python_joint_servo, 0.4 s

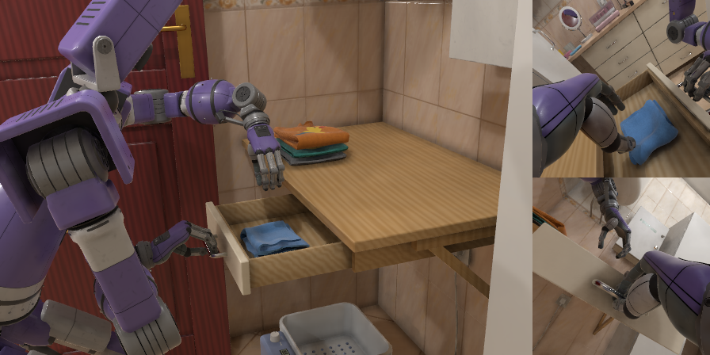R joints 53 7 -106 106 -83 -100 84, 316 120 708, 86 11 -51, 50 6 86, 0, tips 15 40 123, 22 49 123, 4 47 123, -13 49 122. L joints 96 71 -58 112 117 -64 -51, 458 192 826, 2 -16 -99, -13 98 -16, 49, tips 15 -15 124, 21 -79 125, 4 -79 125, -13 -79 122. Torso joints 257. Base. Camera 254 -1026 1268, 16 93 -33, 98 -19 -5
right.servo_j([0.932, 0.116, -1.846, 1.842, -1.450, -1.739, 1.473])
right.gripper.move(0.000)
right.move_thumb(0.015, 0.040, 0.123)
right.move_index(0.022, 0.049, 0.123)
right.move_middle(0.004, 0.047, 0.123)
right.move_ring(-0.013, 0.049, 0.122)
left.servo_j([1.673, 1.237, -1.006, 1.952, 2.034, -1.123, -0.891])
left.gripper.move(0.049)
left.move_thumb(0.015, -0.015, 0.124)
left.move_index(0.021, -0.079, 0.125)
left.move_middle(0.004, -0.079, 0.125)
left.move_ring(-0.013, -0.079, 0.122)
torso.move(0.257)
base.move(0.000, 0.000, 0.000)

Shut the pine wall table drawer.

right.servo_j([0.970, 0.117, -1.785, 1.829, -1.399, -1.687, 1.492])
right.move_thumb(0.018, 0.064, 0.112)
right.move_index(0.020, 0.039, 0.119)
right.move_middle(0.005, 0.045, 0.121)
right.move_ring(-0.012, 0.045, 0.120)
left.servo_j([1.748, 1.214, -0.962, 1.931, 2.023, -1.160, -0.759])
left.gripper.move(0.050)
left.move_thumb(0.015, -0.014, 0.124)
